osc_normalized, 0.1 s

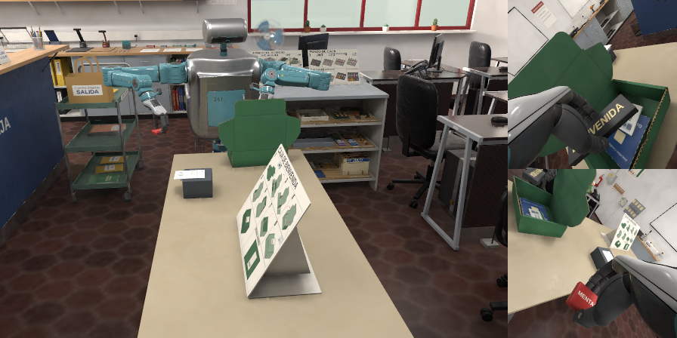R 432 -339 163, 0 0 -100, 87 50 0, 40, tips 15 8 124, 21 63 126, 4 63 126. L 447 111 163, 0 0 -100, -91 42 0, 35, tips 15 -16 125, 21 -65 126, 4 -66 126. Base. Camera 2234 -340 715, -90 21 -39, 23 97 0

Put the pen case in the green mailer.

[0.000, 0.000, 0.000, 0.000, 0.000, 0.000, 0.47, 0.000, 0.000, 0.000, 0.000, 0.000, 0.000, 0.000, 0.000, 0.000, 0.000, 0.000, 0.000, 0.000, 0.000, 0.000, 0.58, 0.000, 0.000, 0.000, 0.000, 0.000, 0.000, 0.000, 0.000, 0.000, 0.019, 0.114, -0.026]
